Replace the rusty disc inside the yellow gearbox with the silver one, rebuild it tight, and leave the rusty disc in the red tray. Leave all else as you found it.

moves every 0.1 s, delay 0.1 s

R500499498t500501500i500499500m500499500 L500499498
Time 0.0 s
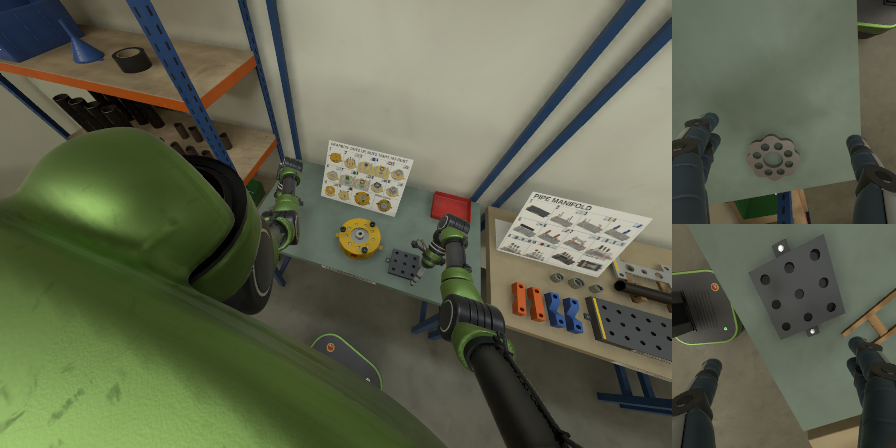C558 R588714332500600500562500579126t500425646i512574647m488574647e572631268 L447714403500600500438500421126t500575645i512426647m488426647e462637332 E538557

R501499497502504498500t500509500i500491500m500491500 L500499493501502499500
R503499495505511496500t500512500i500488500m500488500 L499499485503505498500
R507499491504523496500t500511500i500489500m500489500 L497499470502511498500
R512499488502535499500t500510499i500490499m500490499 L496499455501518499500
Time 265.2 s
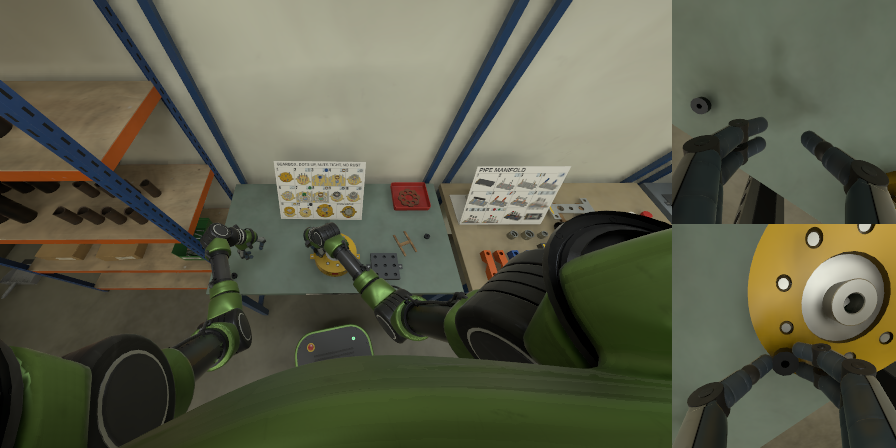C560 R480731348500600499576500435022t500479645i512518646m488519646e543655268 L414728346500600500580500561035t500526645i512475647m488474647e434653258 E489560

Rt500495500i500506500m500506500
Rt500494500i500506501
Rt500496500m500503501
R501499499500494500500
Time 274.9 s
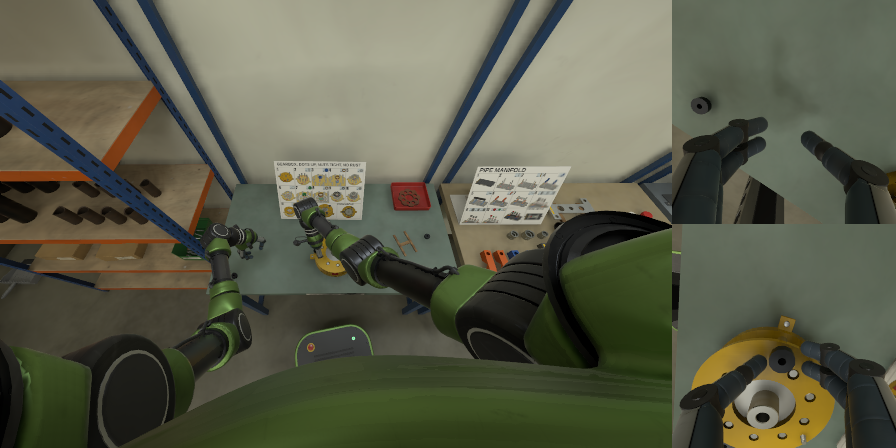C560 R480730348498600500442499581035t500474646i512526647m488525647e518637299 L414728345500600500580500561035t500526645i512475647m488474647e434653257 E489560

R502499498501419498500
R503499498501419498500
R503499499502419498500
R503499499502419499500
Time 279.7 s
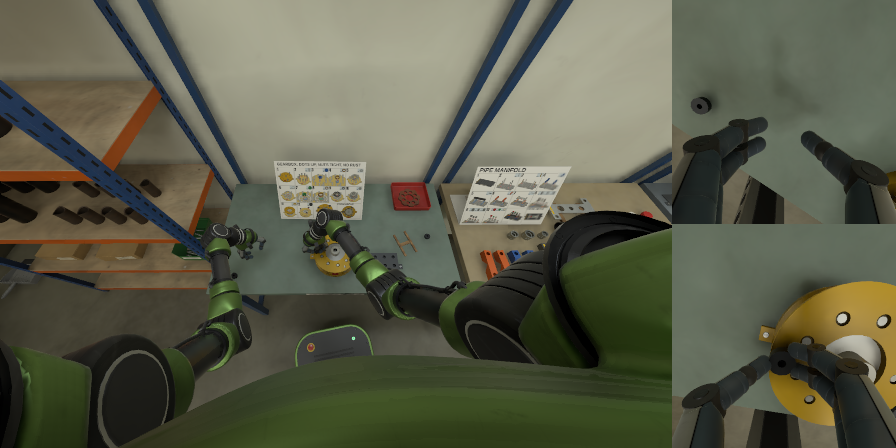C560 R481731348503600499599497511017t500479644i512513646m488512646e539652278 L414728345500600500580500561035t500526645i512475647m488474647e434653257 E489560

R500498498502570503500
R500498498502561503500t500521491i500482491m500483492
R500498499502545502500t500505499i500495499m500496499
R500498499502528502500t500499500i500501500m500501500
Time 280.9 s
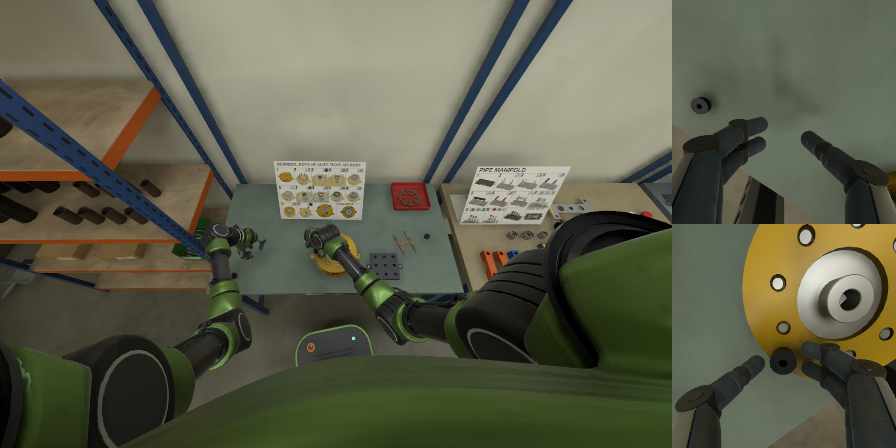C560 R481731348500600500577500436036t500472645i512526647m488525646e543655268 L414728346500600500580500561035t500526645i512475647m488474647e434653258 E489560

R501497499500454500500t500501500
R500497500500440500500
R500497500500430501500
R499496501500424501500
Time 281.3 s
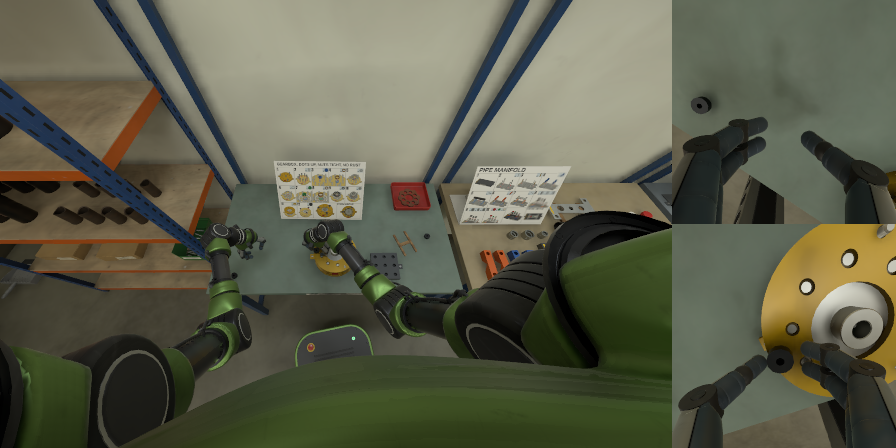C560 R481731348502600500599498489035t500473645i512525647m488526646e541654274 L414728346500600500580500561035t500526645i512475647m488474647e434653258 E489560

R499497501500421502500
R499497500499420502500
R499498499499419501500
R499498499499419500500
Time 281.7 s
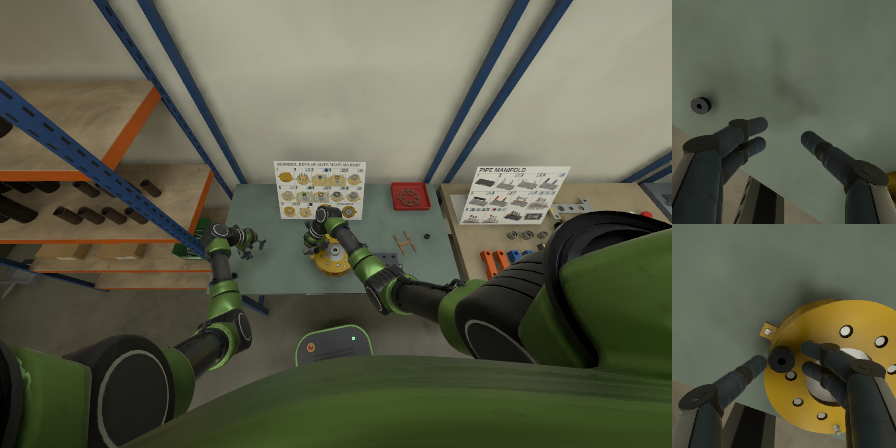C560 R481730348500600502571499570035t500473645i512525647m488526646e534648287 L414728345500600500580500561035t500526645i512475647m488474647e434653257 E489560

R500498498499419499500
R500497498498419499500
R501497498499420498500
R501497498499420498500
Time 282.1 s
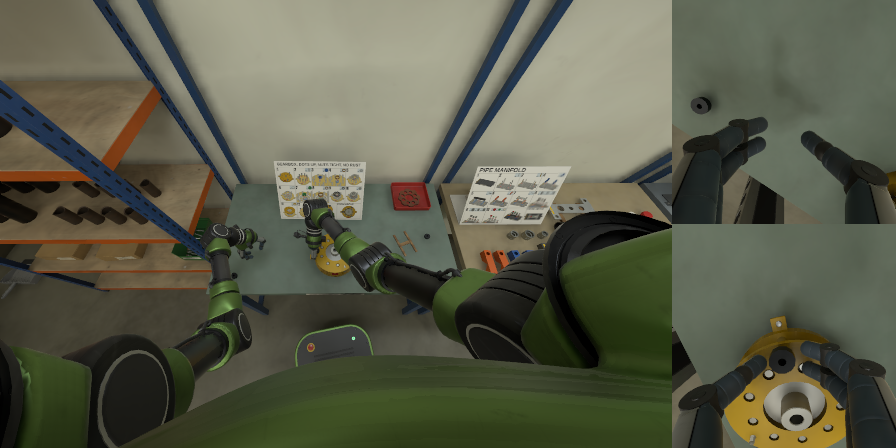C560 R480730348499600501490499599035t500473645i512525647m488526646e523639299 L414728345500600500580500561035t500526645i512475647m488474647e434653257 E489560

R501498497500419498500
R501498498500419498500
R502499498500419498500
R502499498501419498500
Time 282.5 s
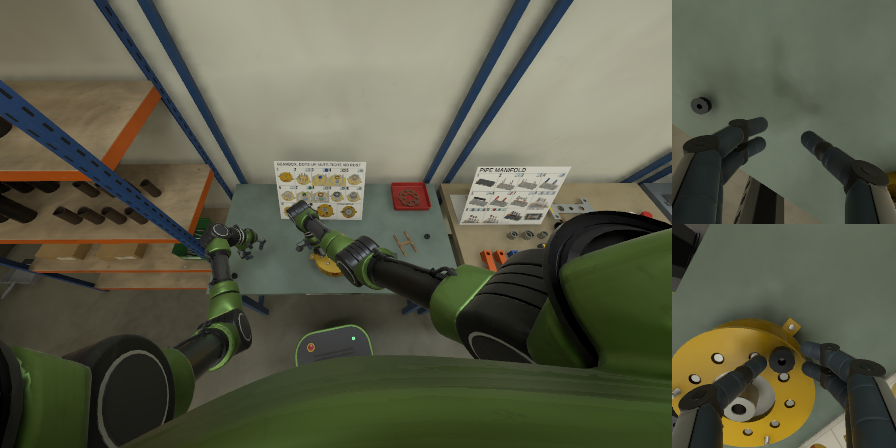C560 R480730348498600500423498563035t500473645i512525647m488526646e518637299 L414728345500600500580500561035t500526645i512475647m488474647e434653257 E489560

R503499498501419498500
R503499498502419498500
R503499499502419499500
R503499499502419499500
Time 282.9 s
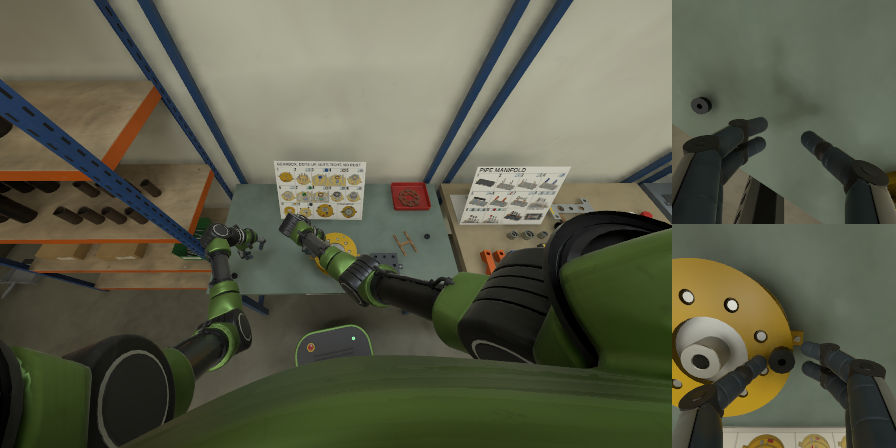C560 R480730347499600498405498468035t500473645i512525647m488526646e522645285 L414728345500600500580500561035t500526645i512475647m488474647e434653257 E489560

R503498500502419499500
R502499500503419500500
R502500500503419501500
R502501500503424501500
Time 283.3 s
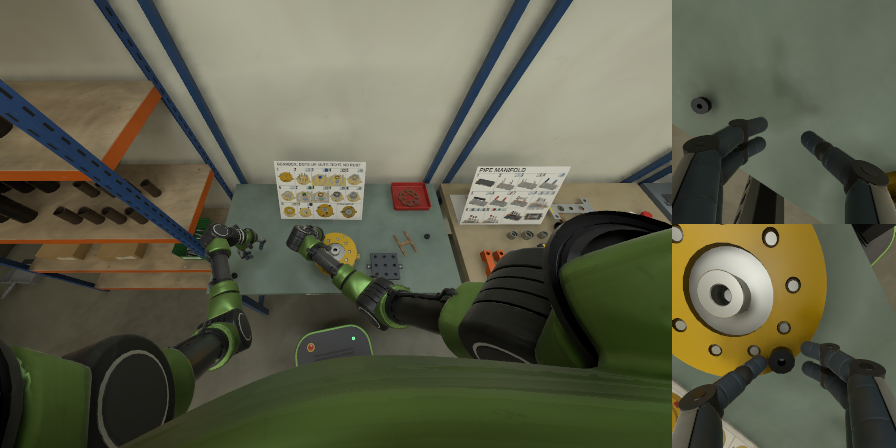C560 R480731347500600497466498406035t500473645i512525647m488526646e534652273 L414728346500600500580500561035t500526645i512475647m488474647e434653258 E489560

R502501501503430501500
R501500502503441502500t500505500i500495500m500495500
R500499502503457502500t500502500
R500499501502473502500t500499500i500495500
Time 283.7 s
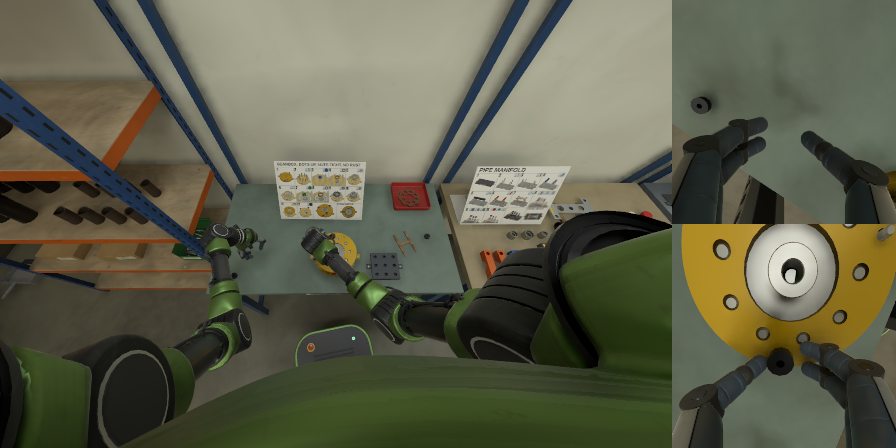C560 R480731347501600498529498404032t500475645i512523647m488524647e540655268 L414728346500600500580500561035t500526645i512475647m488474647e434653258 E489560

Ri500495500m500495500
Ri500495500m500495500
Ri500495500m500495500
Ri500495500m500495500
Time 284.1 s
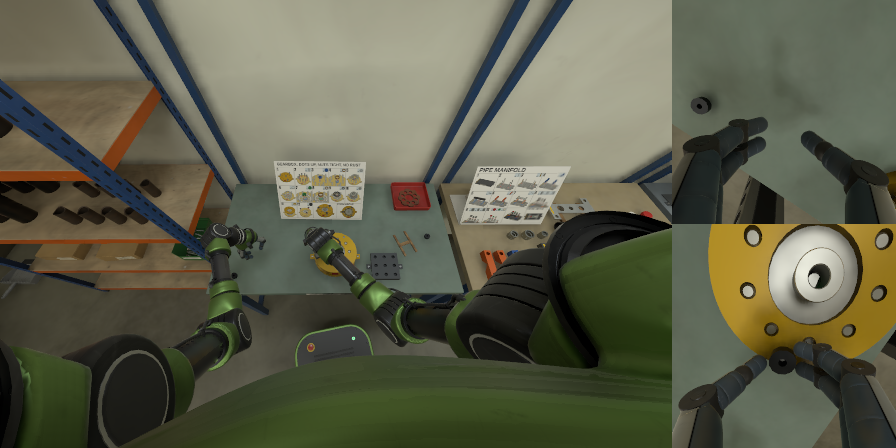C560 R480731348500600500545500410027t500473645i512517647m488517647e542655267 L414728346500600500580500561035t500526645i512475647m488474647e434653258 E489560

R501499500i500495500m500495500
Ri500499500m500495500
Rt500503499i500497498m500498499
Rt500514496i500489496m500491496
Rt500526490i500479491m500481491
R500499500501501500500t500533483i500472486m500473486
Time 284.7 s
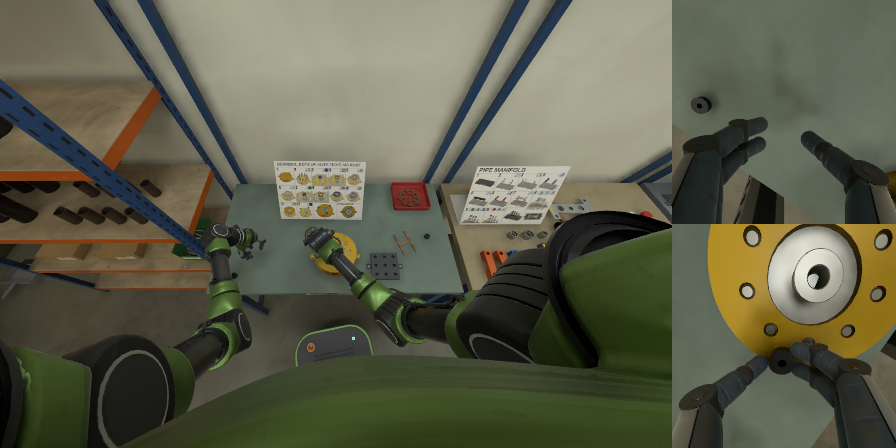C560 R480731348500600500544500410020t500477644i512514646m488514646e542655267 L414728346500600500580500561035t500526645i512475647m488474647e434653258 E489560

R500499500500514500500t500527487i500476488m500477488
R500498499500531500500t500521491i500480491m500480491
R500498499500547500500t500519492i500481491m500481491
R500499499501561500500
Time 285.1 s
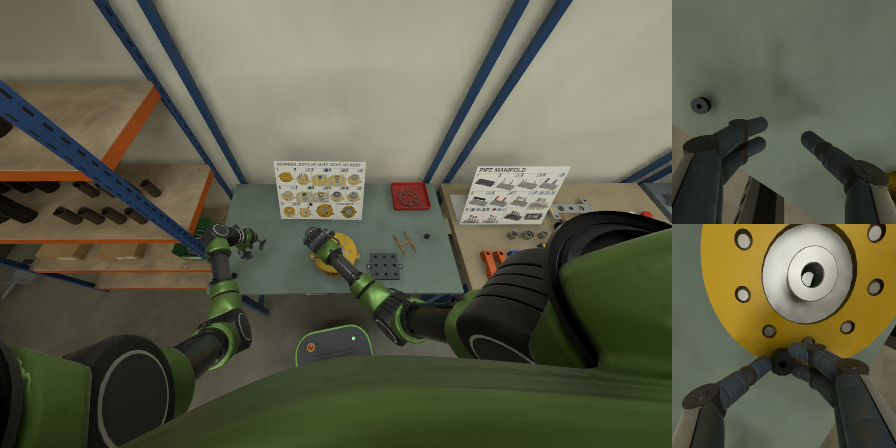C560 R480731347500600499527499404017t500479644i512513646m488513646e540655268 L414728346500600500580500561035t500526645i512475647m488474647e434653258 E489560

R500499499501571499500t500523490i500479490m500479490
R500499500501577499500t500522491i500481491m500481491
R500498500501580499500t500525488i500478489m500478489
R501498501501581499500t500528486i500476488m500476488
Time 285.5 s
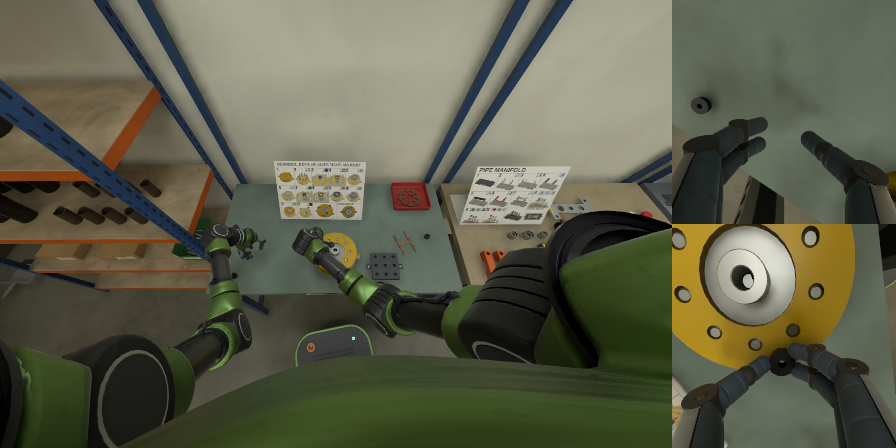C560 R480731347499600499462498407017t500479644i512512646m488513646e534652273 L414728346500600500580500561035t500526645i512475647m488474647e434653258 E489560

R501498501500581499500t500530485i500474487m500474487
R501498501500581498500t500529485
R501498500499580498500
R502498500499580499500
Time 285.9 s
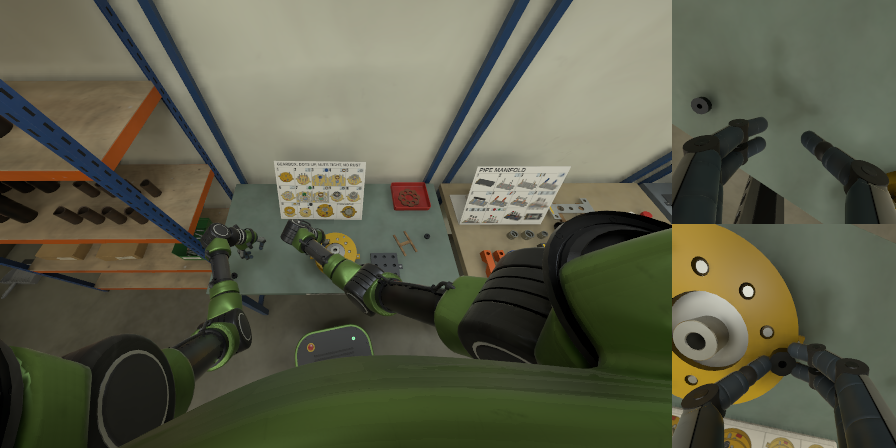C560 R480732348498600500404498472017t500479643i512512646m488513646e522645285 L414728346500600500580500561035t500526645i512475647m488474647e434653258 E489560

R502498500499581499500
R503498500498581500500
R503498499498581500500
R503498499498581500500
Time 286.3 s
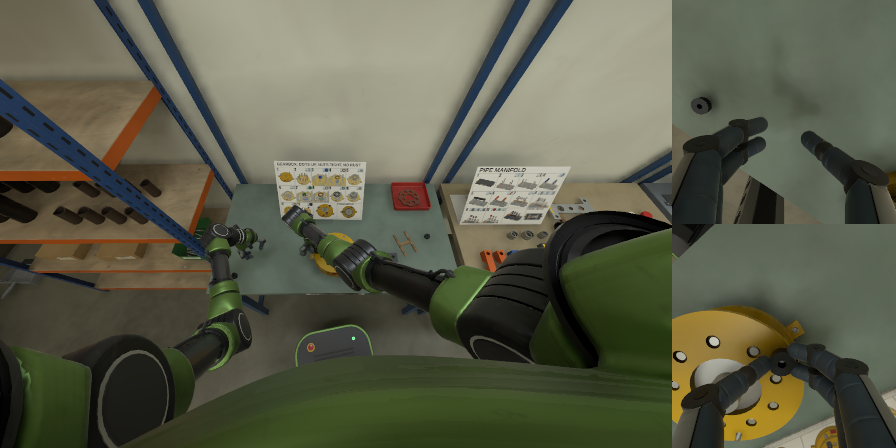C560 R480732348499600502418498557017t500479643i512512646m488513646e516637298 L414728346500600500580500561035t500526645i512475647m488474647e434653258 E489560

R503498499498581500500
R503498498498581501500
R503498498499581501500
R503498498499581502500
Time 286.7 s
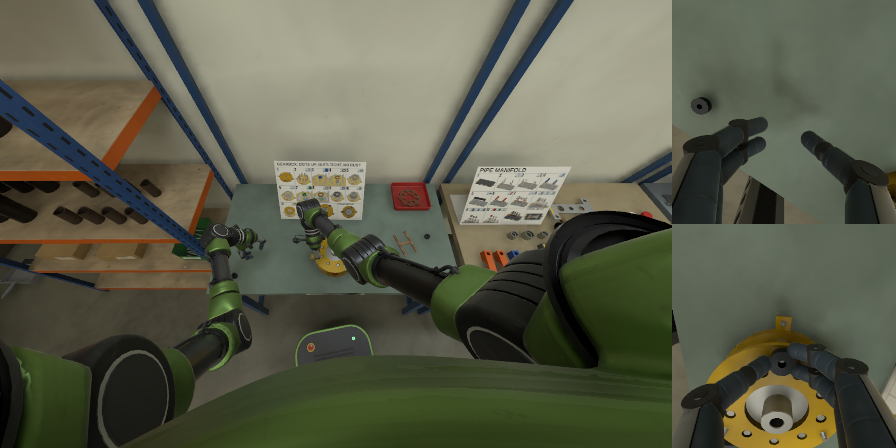C561 R480732348501600502504498600017t500479643i512512646m488513646e526641297 L414728345500600500580500561035t500526645i512475647m488474647e435653257 E489560

R502498497499581502500
R502498497499581502500
R501498497500581502500
R501498497500581502500
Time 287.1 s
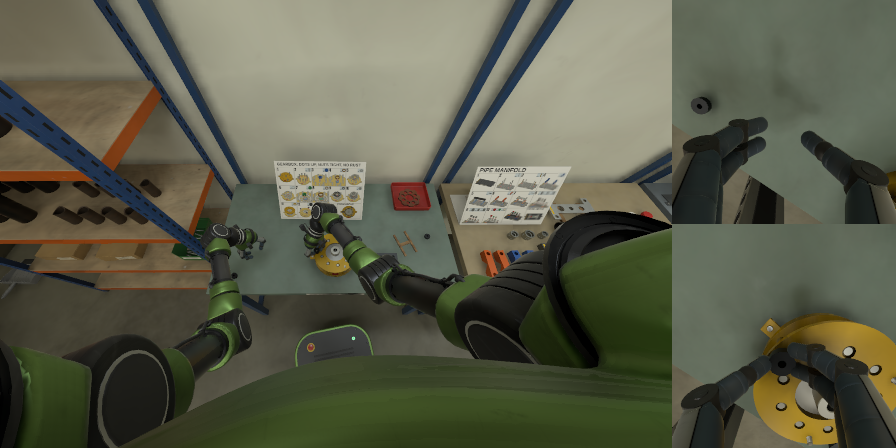C561 R481732348502600501581498559017t500479643i512512646m488513646e536650284 L414728345500600500580500561035t500526645i512475647m488474647e434653257 E489560

R501498497501581502500
R501498497501576503500
R500498497501570503500
R499498498502558503500t500517494i500486494m500486494
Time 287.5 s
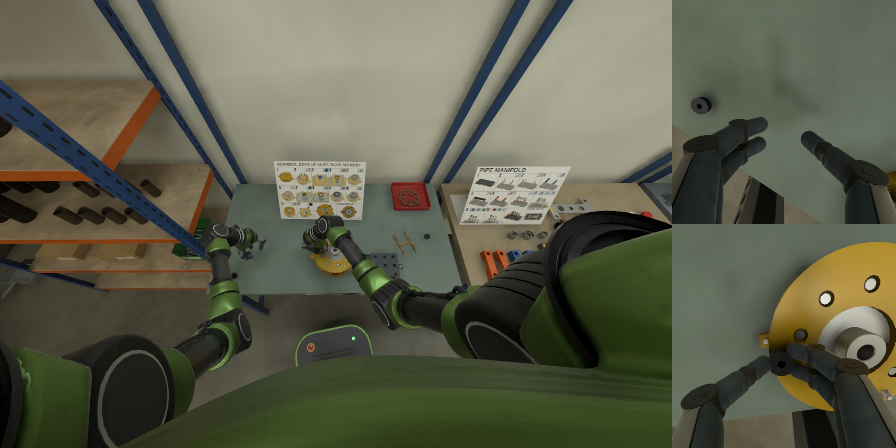C560 R481732348502600499597498476017t500478643i512512646m488512646e542654271 L414728345500600500580500561035t500526645i512475647m488474647e434653257 E489560

R499498498502541502500t500502500i500499500m500499500
R499498499502525502500t500499500i500501500m500501500
Rt500498500i500502500m500502500
Rt500497499i500503499m500503499
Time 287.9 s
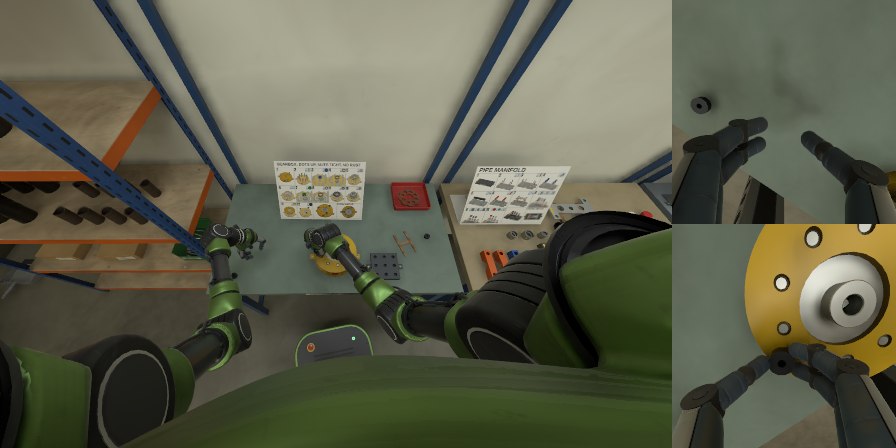C560 R480731348500600500577500436021t500476644i512514647m488515646e543655268 L414728346500600500580500561035t500526645i512475647m488474647e434653258 E489560

Rt500495500i500507499m500508499
Rt500495501i500511500m500511500
R501499499t500497502m500509501
R501499499500498500500t500501502i500506501m500504501
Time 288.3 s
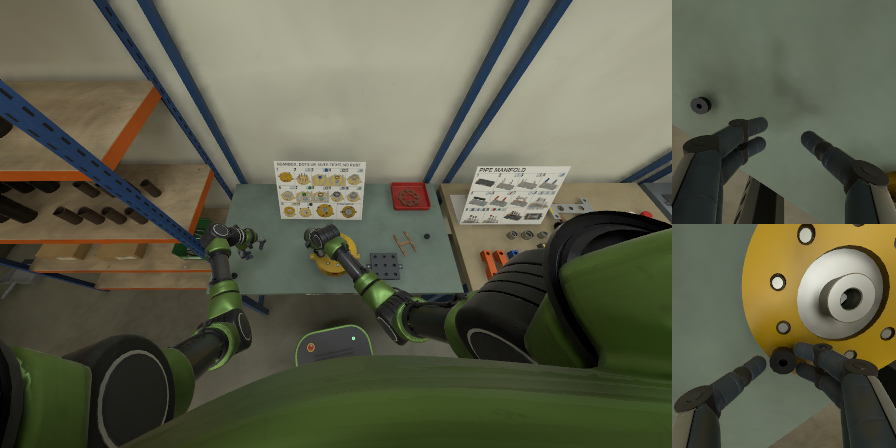C560 R480731348500600500575500434034t500472644i512522646m488523646e543655268 L414728346500600500580500561035t500526645i512475647m488474647e434653258 E489560

R501498499500484500500
R501498499500467500500t500502500
R501497499500451500500
R501497500500439500500
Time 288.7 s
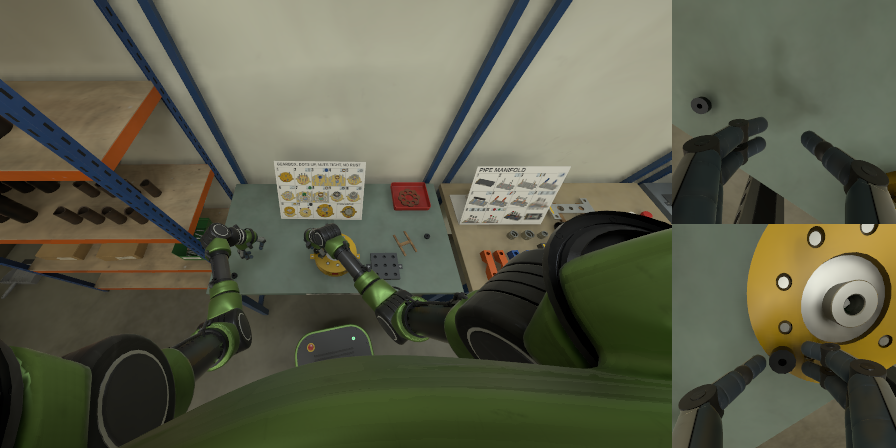C560 R481731348500600500587500451036t500473646i512526647m488525647e543655270 L414728346500600500580500561035t500526645i512475647m488474647e434653258 E489560

R500497501500430501500i500499500
R499497501500425501500
R499497501500423501500
R499497500499423501500
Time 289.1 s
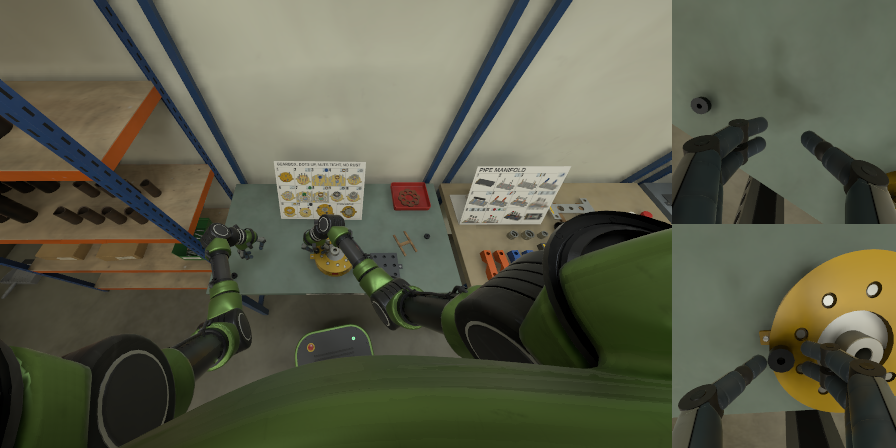C560 R481731348501600501599499514035t500473645i512526647m488525647e540653277 L414728346500600500580500561035t500526645i512475647m488474647e434653258 E489560

R499498499499423501500
R500498499498423500500
R500498498499423499500
R501498498499422499500
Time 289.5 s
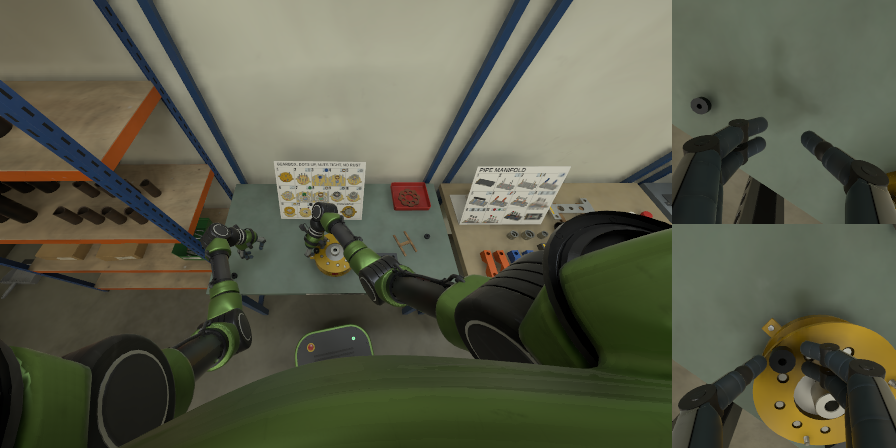C560 R480731348500600502554499584035t500473645i512525647m488525647e531646291 L414728345500600500580500561035t500526645i512475647m488474647e434653257 E489560

R501498498499422499500
R501498498499422498500
R501498497499423498500
R502498497500423498500
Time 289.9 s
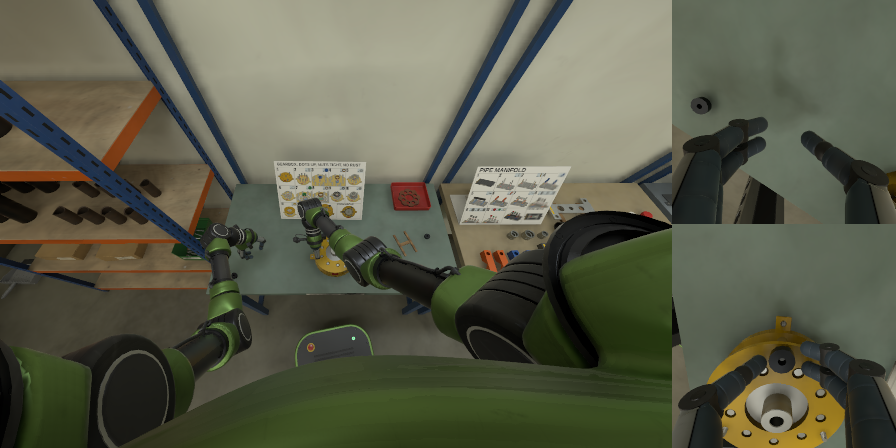C560 R480731348498600501461499592035t500473645i512525647m488525647e519636300 L414728345500600500580500561035t500526645i512475647m488474647e434653257 E489560

R502498498500423498500
R502498498501422498500
R502499498501422498500
R502500499501422499500
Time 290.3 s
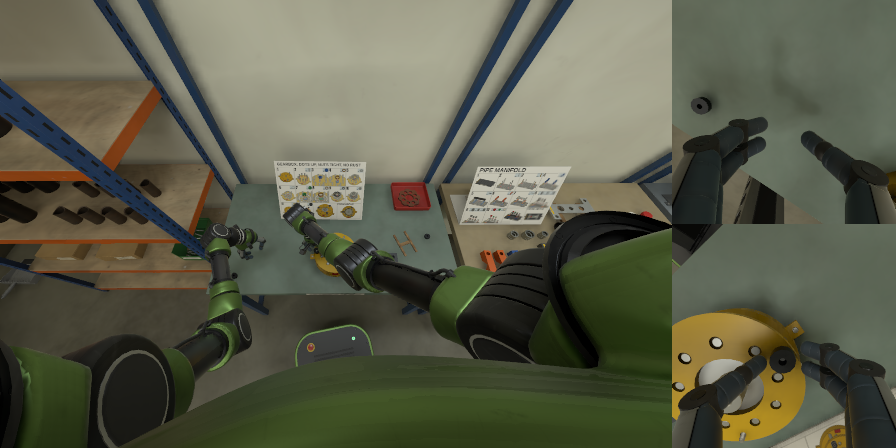C560 R480730348498600499405499531035t500473645i512525647m488525647e518640293 L414728345500600500580500561035t500526645i512475647m488474647e434653257 E489560

R502501499502422499500
R502501499502422499500
R503501499502428499500t500504500i500495500m500495500
R503500500502447499500
